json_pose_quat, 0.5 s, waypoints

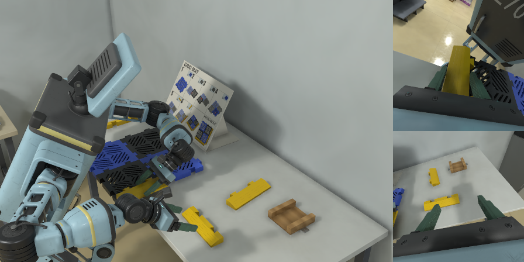R 465 -370 987, 74 36 -57, 44 -90 0, 88. L 316 -22 854, -77 -31 -56, -50 84 21, 53. Base. Camera 442 -1507 1978, 5 86 -51, 100 -7 -3
{"right": {"position": [0.465, -0.370, 0.987], "rotation": [0.105, -0.863, -0.197, -0.454], "gripper": 0.088}, "left": {"position": [0.316, -0.022, 0.854], "rotation": [0.470, 0.280, -0.836, 0.030], "gripper": 0.053}, "base": [0.000, 0.000, 0.000]}

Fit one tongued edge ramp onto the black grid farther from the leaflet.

{"left": {"position": [0.317, -0.021, 0.852], "rotation": [0.468, 0.268, -0.842, 0.021], "gripper": 0.047}}
